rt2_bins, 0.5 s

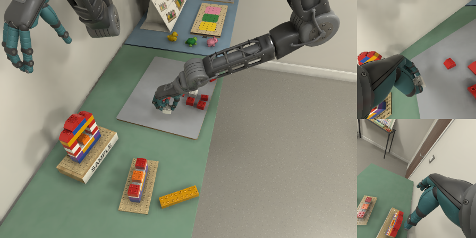R 379 -85 475, 0 0 -100, 100 0 0, 96, tips 15 -12 123, 21 106 124, 4 106 125, -13 107 122. L 97 39 91, 1 0 -100, -28 96 0, 25, tips 15 -27 124, 24 -67 125, 5 -67 125, -10 -41 57. Base. Camera 653 391 800, -56 -31 -77, -47 88 0

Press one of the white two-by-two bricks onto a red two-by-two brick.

0 128 128 128 128 128 128 0 128 128 128 128 128 128 128 128 128 128 128 128 222 141 143 128 128 136 227 128 128 128 128 128 128 128 128 128 128 128 128 128 128 128
